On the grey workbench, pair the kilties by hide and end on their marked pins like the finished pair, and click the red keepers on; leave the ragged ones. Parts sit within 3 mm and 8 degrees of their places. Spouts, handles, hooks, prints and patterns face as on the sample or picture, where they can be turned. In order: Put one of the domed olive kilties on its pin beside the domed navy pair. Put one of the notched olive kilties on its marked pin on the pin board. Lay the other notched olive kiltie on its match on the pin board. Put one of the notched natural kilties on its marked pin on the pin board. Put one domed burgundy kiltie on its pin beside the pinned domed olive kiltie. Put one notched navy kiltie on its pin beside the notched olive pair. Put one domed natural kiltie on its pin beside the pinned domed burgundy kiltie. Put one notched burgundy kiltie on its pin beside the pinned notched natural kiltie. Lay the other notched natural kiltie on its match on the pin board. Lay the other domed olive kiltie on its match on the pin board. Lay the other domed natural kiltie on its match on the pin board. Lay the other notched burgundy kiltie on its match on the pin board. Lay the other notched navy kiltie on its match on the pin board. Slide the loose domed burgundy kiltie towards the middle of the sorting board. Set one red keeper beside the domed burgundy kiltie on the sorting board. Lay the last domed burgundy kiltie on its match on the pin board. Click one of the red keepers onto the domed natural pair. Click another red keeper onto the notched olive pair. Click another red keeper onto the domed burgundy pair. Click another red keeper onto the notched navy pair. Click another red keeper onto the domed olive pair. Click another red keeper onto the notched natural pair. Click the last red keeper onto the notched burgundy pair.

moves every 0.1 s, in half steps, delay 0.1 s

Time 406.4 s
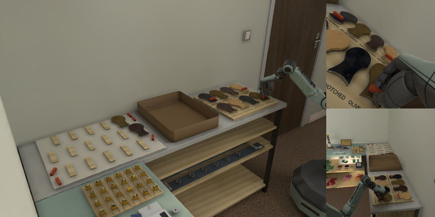C526 R676696701500600500444500583008t519541648i530569650m508568650r487552567e762692660

hold
Rt501520493i499491497m499489495
R500498497
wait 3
R501502502498498501500
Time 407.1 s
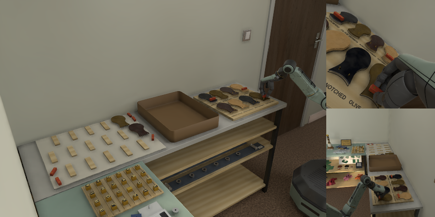C526 R676696700500600500444500583008t519541648i530569650m508568650r487552567e762692660

R501506502
R501508502
R500510500
R500512500
